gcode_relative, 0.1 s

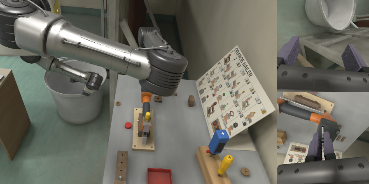R 421 -45 295, 1 1 -100, -35 94 1, 8. L 161 236 -11, -25 65 -72, 38 75 54, 94. Base. Camera 236 -800 891, 16 72 -67, 99 -14 8

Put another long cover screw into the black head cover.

T1 G91 G1 X-0.8 Y-0.2 Z-1.2 A0.0 B0.0 C0.0 S0.2
